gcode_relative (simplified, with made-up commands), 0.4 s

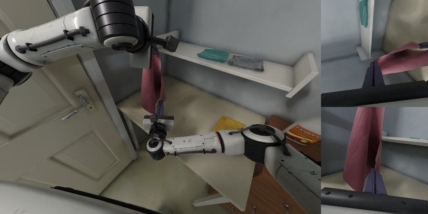R 555 98 977, 98 14 -11, 14 -99 1, 2. L 577 128 1230, 90 0 -44, -44 -1 -90, 2. Base. Head 12 46. Camera 149 16 1373, 68 14 -72, 20 -98 0

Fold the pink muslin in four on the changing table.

T1 G91 G1 X0.0 Y0.0 Z0.0 A0.0 B0.0 C0.0 S0.2
T2 G91 G1 X0.0 Y0.0 Z0.0 A0.0 B0.0 C0.0 S0.0
